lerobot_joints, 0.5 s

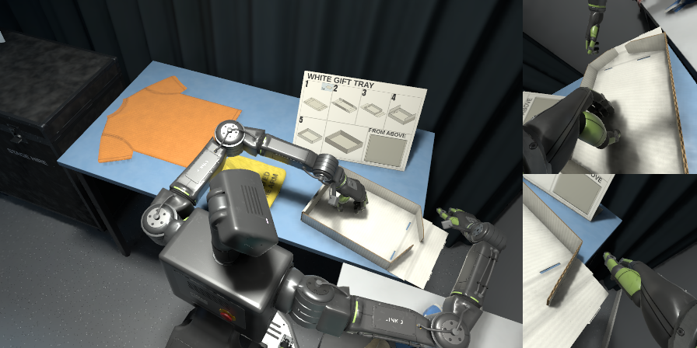R joints 64 75 -52 73 97 -62 -17, 529 -509 814, 4 11 -99, 98 20 6, 0, tips 64 96 80, 23 81 105, 5 85 111, -13 79 106, -31 69 91. L joints 103 -1 -98 83 -92 50 -154, 445 -197 837, 1 0 -100, -46 89 0, 34, tips 14 -22 124, 21 -71 125, 4 -71 125, -12 -72 121, -28 -74 110. Torso joints 231. Base. Camera -324 -269 1892, 56 29 -78, 48 -88 1
{"right_j1.pos": 63.7, "right_j2.pos": 74.8, "right_j3.pos": -52.5, "right_j4.pos": 73.4, "right_j5.pos": 96.8, "right_j6.pos": -61.7, "right_j7.pos": -16.9, "right_grip.pos": 0, "right_thumb_x.pos": 64.1, "right_thumb_y.pos": 95.9, "right_thumb_z.pos": 79.5, "right_index_x.pos": 23.1, "right_index_y.pos": 80.6, "right_index_z.pos": 104.5, "right_middle_x.pos": 4.7, "right_middle_y.pos": 84.6, "right_middle_z.pos": 111.4, "right_ring_x.pos": -13.4, "right_ring_y.pos": 78.5, "right_ring_z.pos": 105.7, "right_little_x.pos": -31.2, "right_little_y.pos": 68.6, "right_little_z.pos": 90.9, "left_j1.pos": 103.1, "left_j2.pos": -1.3, "left_j3.pos": -97.5, "left_j4.pos": 82.7, "left_j5.pos": -92.2, "left_j6.pos": 49.8, "left_j7.pos": -153.6, "left_grip.pos": 35, "left_thumb_x.pos": 14.4, "left_thumb_y.pos": -22.1, "left_thumb_z.pos": 124.4, "left_index_x.pos": 20.6, "left_index_y.pos": -70.9, "left_index_z.pos": 125.0, "left_middle_x.pos": 3.6, "left_middle_y.pos": -71.2, "left_middle_z.pos": 125.3, "left_ring_x.pos": -12.2, "left_ring_y.pos": -71.7, "left_ring_z.pos": 121.2, "left_little_x.pos": -27.9, "left_little_y.pos": -73.6, "left_little_z.pos": 109.7, "t1.pos": 231.1, "forward.pos": 0.0, "left.pos": 0.0, "turn_left.pos": 0.0}

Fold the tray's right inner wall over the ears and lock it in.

{"right_j1.pos": 57.5, "right_j2.pos": 75.1, "right_j3.pos": -53.5, "right_j4.pos": 73.6, "right_j5.pos": 99.1, "right_j6.pos": -54.9, "right_j7.pos": -19.3, "right_grip.pos": 0, "right_thumb_x.pos": 64.2, "right_thumb_y.pos": 96.5, "right_thumb_z.pos": 78.8, "right_index_x.pos": 23.1, "right_index_y.pos": 80.8, "right_index_z.pos": 105.1, "right_middle_x.pos": 4.7, "right_middle_y.pos": 84.4, "right_middle_z.pos": 111.3, "right_ring_x.pos": -13.2, "right_ring_y.pos": 78.8, "right_ring_z.pos": 106.5, "right_little_x.pos": -31.3, "right_little_y.pos": 68.6, "right_little_z.pos": 90.8, "left_j1.pos": 99.8, "left_j2.pos": -1.2, "left_j3.pos": -96.8, "left_j4.pos": 83.2, "left_j5.pos": -96.3, "left_j6.pos": 50.1, "left_j7.pos": -152.6, "left_grip.pos": 35, "left_thumb_x.pos": 14.6, "left_thumb_y.pos": -22.2, "left_thumb_z.pos": 124.4, "left_index_x.pos": 21.4, "left_index_y.pos": -70.5, "left_index_z.pos": 125.0, "left_middle_x.pos": 3.6, "left_middle_y.pos": -71.0, "left_middle_z.pos": 125.3, "left_ring_x.pos": -12.2, "left_ring_y.pos": -71.5, "left_ring_z.pos": 121.2, "left_little_x.pos": -28.0, "left_little_y.pos": -73.5, "left_little_z.pos": 109.7, "t1.pos": 232.0, "forward.pos": 0.0, "left.pos": 0.1, "turn_left.pos": 0.0}
